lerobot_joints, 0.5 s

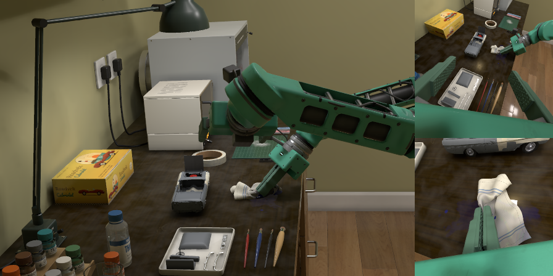R joints -2 -51 46 80 37 -40 153, 410 -162 7, 66 27 -70, 39 -92 0, 2. L joints 16 -28 42 96 101 -120 141, 422 143 252, 28 -81 -51, -96 -26 -12, 104. Torso joints 506. Base. Camera 258 1302 606, 17 -94 -29, -98 -16 -7
{"right_j1.pos": -1.7, "right_j2.pos": -50.9, "right_j3.pos": 45.9, "right_j4.pos": 79.8, "right_j5.pos": 36.9, "right_j6.pos": -40.0, "right_j7.pos": 152.6, "right_grip.pos": 2, "left_j1.pos": 16.2, "left_j2.pos": -27.8, "left_j3.pos": 41.6, "left_j4.pos": 95.5, "left_j5.pos": 100.8, "left_j6.pos": -120.0, "left_j7.pos": 141.1, "left_grip.pos": 100, "t1.pos": 505.7, "forward.pos": 0.0, "left.pos": 0.0, "turn_left.pos": 0.0}

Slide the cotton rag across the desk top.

{"right_j1.pos": -5.8, "right_j2.pos": -51.0, "right_j3.pos": 46.2, "right_j4.pos": 79.7, "right_j5.pos": 36.6, "right_j6.pos": -40.0, "right_j7.pos": 153.2, "right_grip.pos": 5, "left_j1.pos": 16.2, "left_j2.pos": -27.8, "left_j3.pos": 41.6, "left_j4.pos": 95.6, "left_j5.pos": 100.8, "left_j6.pos": -120.0, "left_j7.pos": 141.1, "left_grip.pos": 100, "t1.pos": 505.7, "forward.pos": 0.0, "left.pos": 0.0, "turn_left.pos": 0.0}
